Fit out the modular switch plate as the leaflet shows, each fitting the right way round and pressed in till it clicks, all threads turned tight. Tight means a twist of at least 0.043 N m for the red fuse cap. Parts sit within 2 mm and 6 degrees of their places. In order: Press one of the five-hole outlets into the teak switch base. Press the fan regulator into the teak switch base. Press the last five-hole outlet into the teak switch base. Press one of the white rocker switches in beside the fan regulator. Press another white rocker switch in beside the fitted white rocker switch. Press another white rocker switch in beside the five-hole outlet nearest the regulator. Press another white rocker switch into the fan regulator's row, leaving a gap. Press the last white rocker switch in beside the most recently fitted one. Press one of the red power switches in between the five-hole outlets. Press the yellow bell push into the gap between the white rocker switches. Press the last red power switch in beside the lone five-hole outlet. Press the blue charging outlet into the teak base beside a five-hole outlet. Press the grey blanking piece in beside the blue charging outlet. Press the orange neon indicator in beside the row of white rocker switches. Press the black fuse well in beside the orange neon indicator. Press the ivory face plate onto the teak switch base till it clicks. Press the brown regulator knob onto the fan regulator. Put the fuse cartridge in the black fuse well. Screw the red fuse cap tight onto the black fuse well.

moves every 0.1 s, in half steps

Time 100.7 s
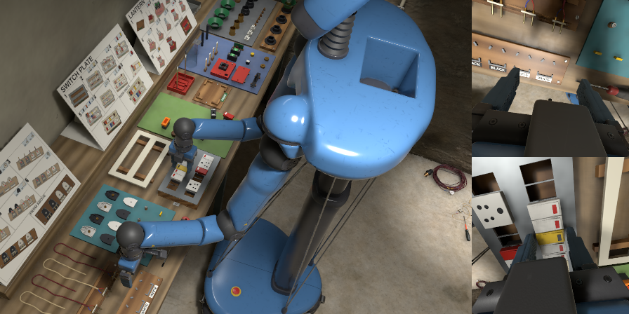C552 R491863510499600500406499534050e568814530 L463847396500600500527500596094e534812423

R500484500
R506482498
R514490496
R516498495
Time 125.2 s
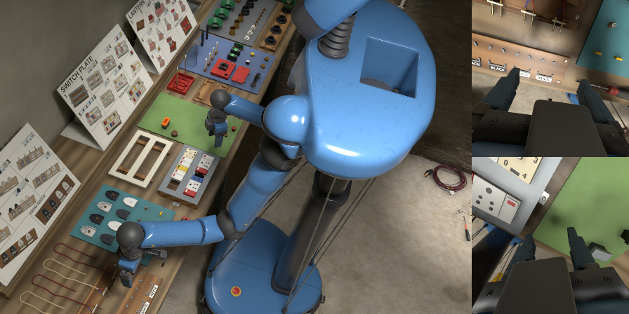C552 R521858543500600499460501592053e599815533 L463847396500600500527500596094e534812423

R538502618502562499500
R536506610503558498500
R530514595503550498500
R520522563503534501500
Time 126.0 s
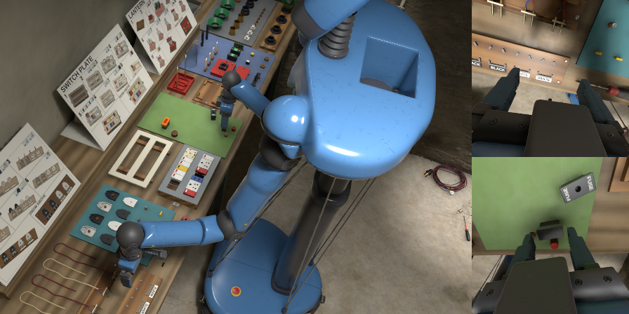C552 R531862575500600500518500598053e596815529 L463847396500600500527500596094e534812423

hold
R500502500
R500508500
R500514500
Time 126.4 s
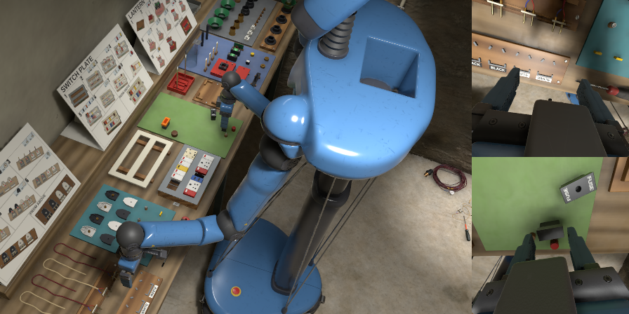C552 R531863575500600500518500598053e596815529 L463847396500600500527500596094e534812423

R500516500
R500516500
R500512500
R500508500
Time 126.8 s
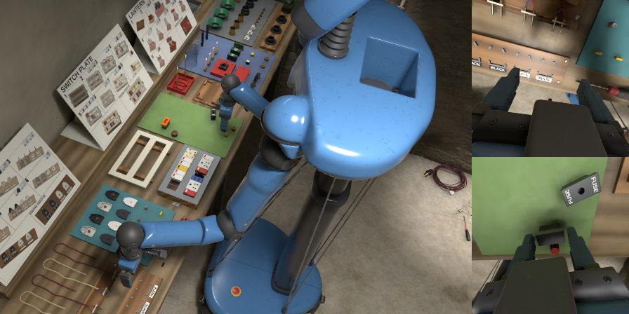C552 R531867575500600500518500598053e596815529 L463847396500600500527500596094e534812423

hold
hold
hold
R500498500500502500481
hold
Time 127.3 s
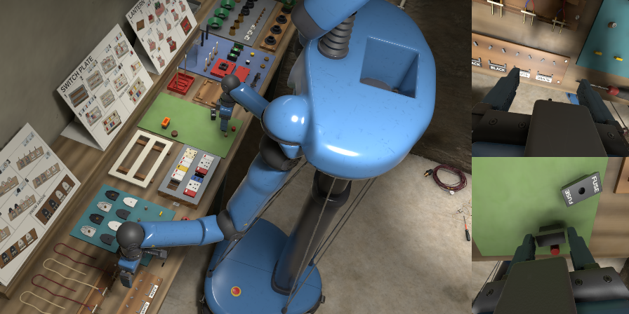C552 R531867575500600500518500598053e596815529 L463847396500600500527500596094e534812423

R500500500500500500500
hold
hold
hold
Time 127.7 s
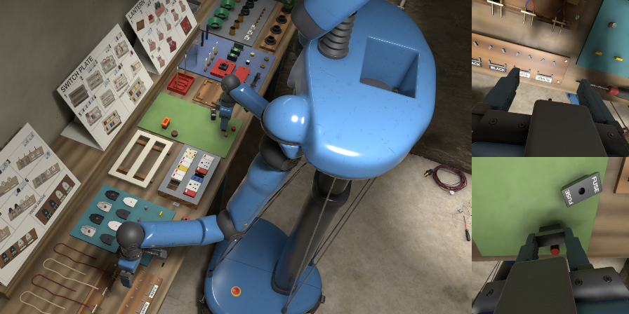C552 R531867575500600500518500598043e596815529 L463847396500600500527500596094e534812423

R500494500
R500478500
R500462500
R500452500
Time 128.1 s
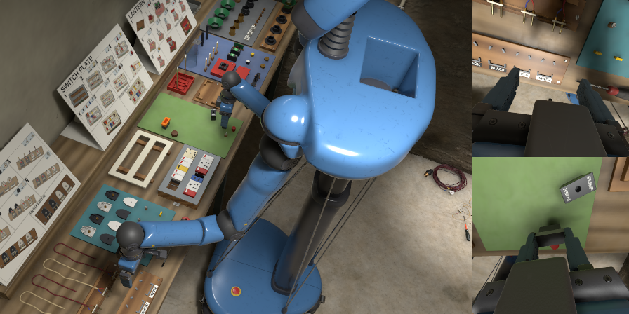C552 R531861575500600500518500598043e596815529 L463847396500600500527500596094e534812423

R498448489500494500500
R489452464500480500500
R479464438500464500500
R470482410500448500500
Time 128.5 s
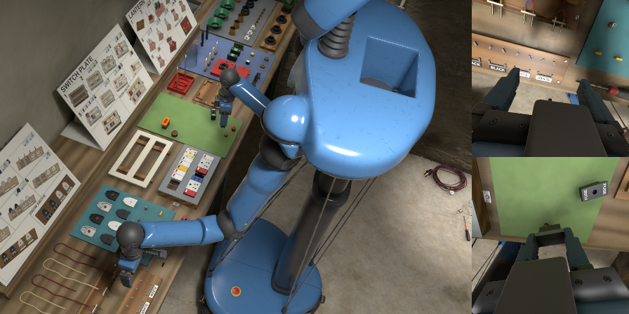C552 R528852565500600501498499600043e597815530 L463847396500600500527500596094e534812423

R465494391499438498500
R464500385497434499500
R461502385497434502500 L500500500
R461502385498434501500
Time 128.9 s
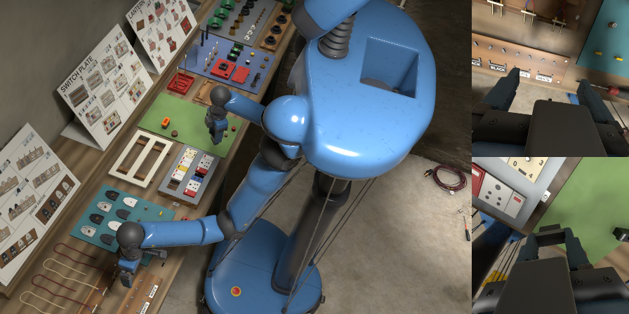C552 R520852540500600501451499587043e597815534 L463847396500600500527500596094e534812423

R462500386497434499500
R462500386497436499500
R462502386497436499500
R465504394498440501500
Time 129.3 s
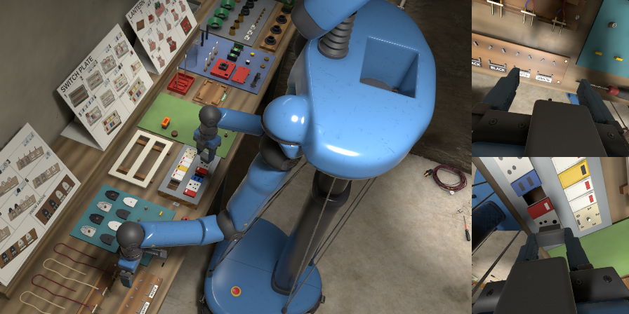C552 R512852515500600501416500554043e587816536 L463847396500600500527500596094e534812423

R471506411498450501500
R480512439497466499500
R488514467497482499500
R497508488498492501500
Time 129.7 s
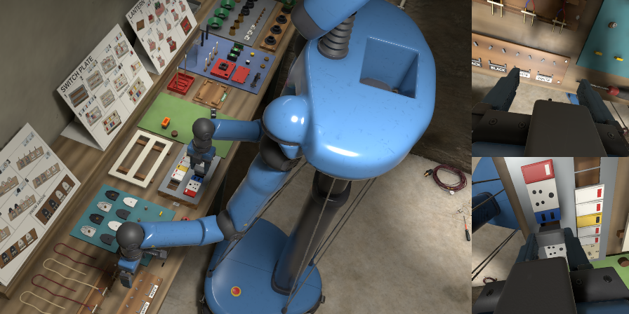C552 R508855504500600500406500534043e580815533 L463847396500600500527500596094e534812423

hold
hold
hold
hold
R498504501
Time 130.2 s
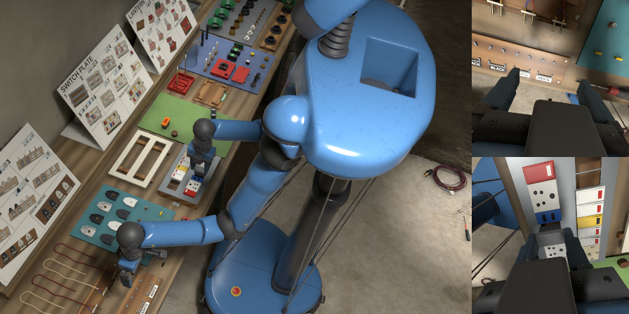C552 R508855504500600500406500534043e580815533 L463847396500600500527500596094e534812423

R498510501
R500510500
R500510500
R500510500
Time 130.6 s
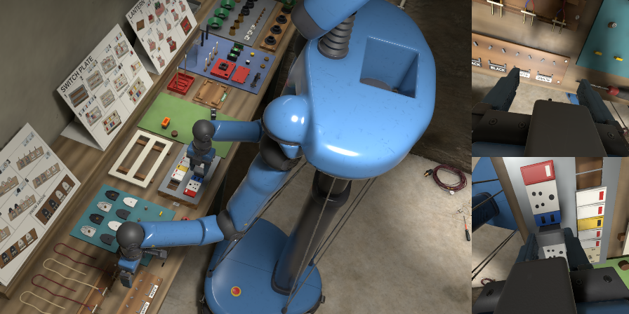C552 R508857504500600500406500534043e580816533 L463847396500600500527500596094e534812423

R500510500
R500510500
R502510499
R502510499
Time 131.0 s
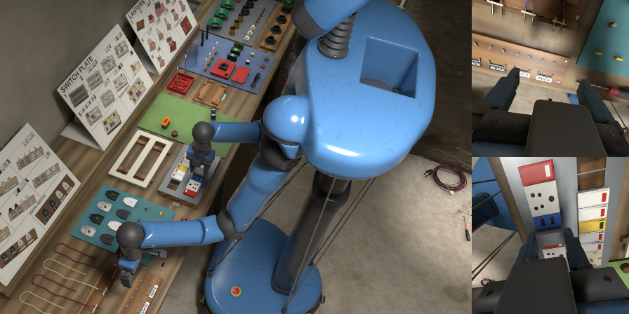C552 R508859504500600500406500534043e581816533 L463847396500600500527500596094e534812423

R501510502
R500512500500500500500
R500510500
R500510500
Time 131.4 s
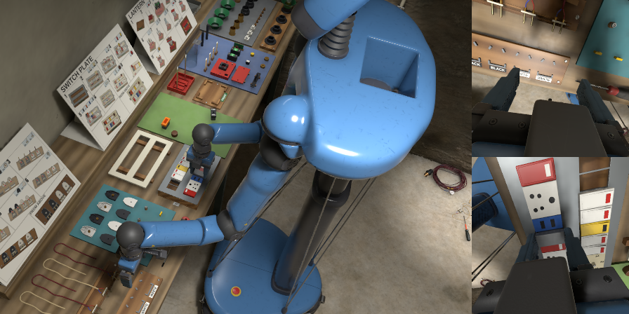C552 R508862504500600500406500534043e581816533 L463847396500600500527500596094e534812423

R500508500
R500504500
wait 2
R500500500500500500510
R500500500500500500507
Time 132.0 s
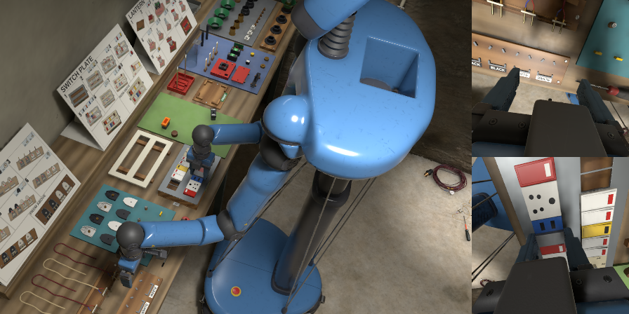C552 R508863504500600500406500534043e581816533 L463847396500600500527500596094e534812423

hold
hold
R500498500
R500490500
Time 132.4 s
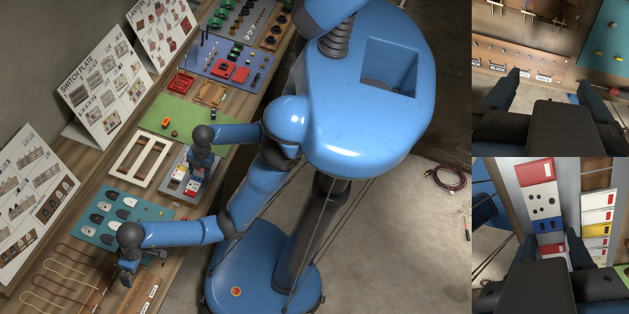C552 R508863504500600500406500534050e581816533 L463847396500600500527500596094e534812423

R500482500
R502484499
hold
hold
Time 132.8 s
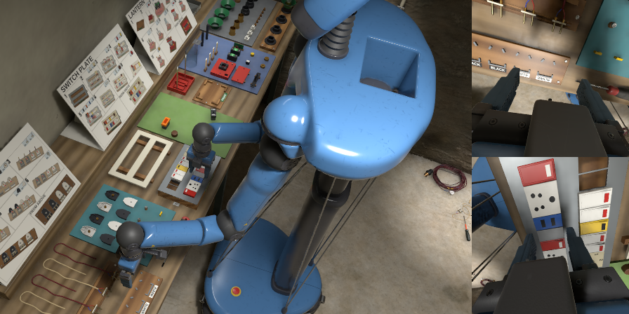C552 R508860504500600500406500534050e581816533 L463847396500600500527500596094e534812423

hold
R500500500500516500460
R500500500500556500460
R500500500500590500460
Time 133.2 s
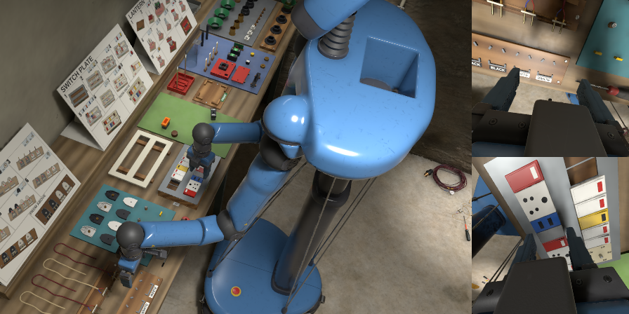C552 R508860504500600500419500559043e581816533 L463847396500600500527500596094e534812423

R500500500500602500500
R500500500500602500464
R500498500500602500500
R501498502500602500500
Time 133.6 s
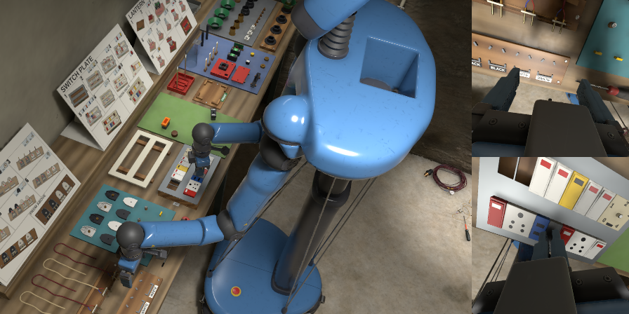C552 R508860504500600500475500597008e581816533 L463847396500600500527500596094e534812423

R500500500500602500500
R500502500500588500500
R500506500500546500500
R501508502500512500500
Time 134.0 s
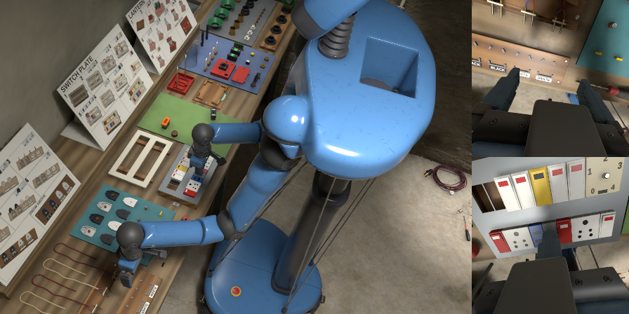C552 R508861504500600500534500594000e581816533 L463847396500600500527500596094e534812423

R501508502
R500506500500500500500
R502506499
R502506499
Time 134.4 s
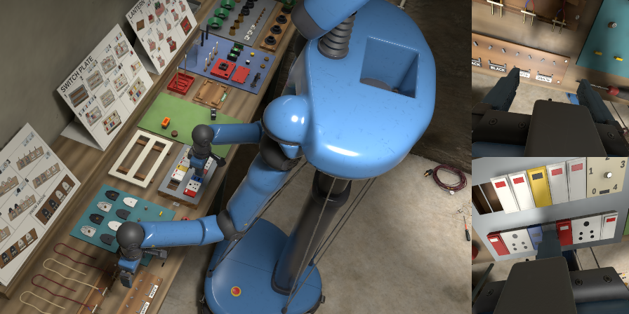C552 R508863504500600500534500594000e581816533 L463847396500600500527500596094e534812423

R500508500
R500508500
R500512500
R500514500
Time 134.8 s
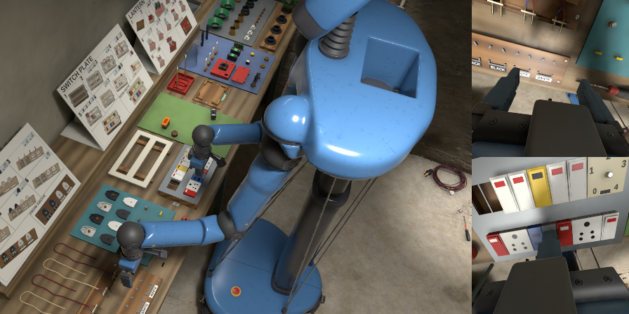C552 R508863504500600500534500594000e581815533 L463847396500600500527500596094e534812423

R500518500
R501522502
R497500499
R498500501
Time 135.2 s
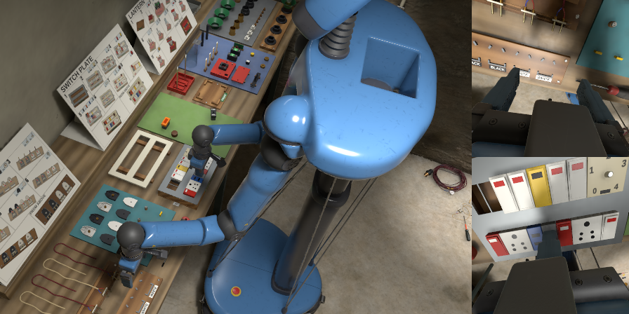C552 R508863504500600500534500594000e581816533 L463847396500600500527500596094e535812423

hold
hold
hold
hold
